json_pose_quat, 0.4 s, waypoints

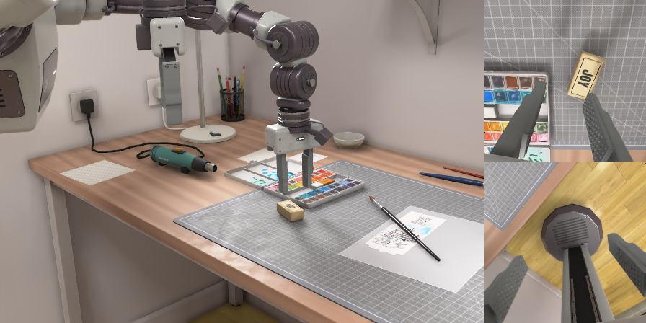R 308 -17 295, 0 0 -100, 0 -100 0, 104. L 563 194 55, 1 -1 -100, -96 -28 -1, 46. Camera 258 -948 511, 16 93 -32, 98 -18 -3
{"right": {"position": [0.308, -0.017, 0.295], "rotation": [0.000, 1.000, 0.000, -0.001], "gripper": 0.104}, "left": {"position": [0.563, 0.194, 0.055], "rotation": [0.001, -0.800, 0.600, -0.006], "gripper": 0.046}}

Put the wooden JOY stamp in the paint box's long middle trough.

{"right": {"rotation": [0.000, 1.000, 0.000, 0.000]}, "left": {"position": [0.545, 0.172, 0.043], "rotation": [-0.001, -0.786, 0.618, 0.001]}}
